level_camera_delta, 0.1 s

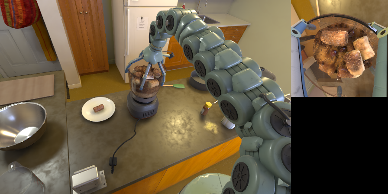R 48 468 652, -12 95 28, -76 9 -64, 182, tips 0 -106 182, 98 -32 184, 60 83 184, -65 89 181, -109 -36 180. Camera 755, 7 70 71, 100 -10 0

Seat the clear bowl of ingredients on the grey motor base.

R501499498t500534508i445518508m467455508r534454511l558519511
